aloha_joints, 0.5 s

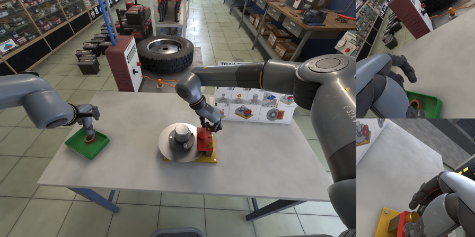R joints 88 41 -99 75 -89 102 -18, 525 -152 969, -1 1 -100, -38 -93 -1, 23, tips 17 28 124, 25 67 124, 6 67 125, -13 40 66. L joints 110 101 -122 124 -119 50 -109, 490 304 1037, 1 0 -100, -97 -26 -1, 29, tips 18 -16 108, 27 -78 109, 6 -44 75, -13 -40 66. Torso joints 728. Head -2 49. Camera 128 -3 1481, 66 -2 -75, -4 -100 0
[1.921, 1.767, -2.124, 2.163, -2.081, 0.864, -1.897, 0.30, 0.018, -0.016, 0.108, 0.027, -0.078, 0.109, 0.006, -0.044, 0.075, -0.013, -0.040, 0.066, 1.537, 0.710, -1.727, 1.310, -1.549, 1.776, -0.321, 0.24, 0.017, 0.028, 0.124, 0.025, 0.067, 0.124, 0.006, 0.067, 0.125, -0.013, 0.040, 0.066, 0.728, -0.038, 0.851]

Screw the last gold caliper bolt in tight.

[1.921, 1.767, -2.124, 2.164, -2.082, 0.865, -1.896, 0.30, 0.018, -0.015, 0.108, 0.027, -0.078, 0.109, 0.006, -0.044, 0.075, -0.013, -0.040, 0.066, 1.644, 0.894, -1.814, 1.756, -1.941, 1.463, -0.867, 0.24, 0.017, 0.028, 0.124, 0.025, 0.067, 0.124, 0.006, 0.067, 0.125, -0.013, 0.040, 0.066, 0.728, -0.037, 0.850]
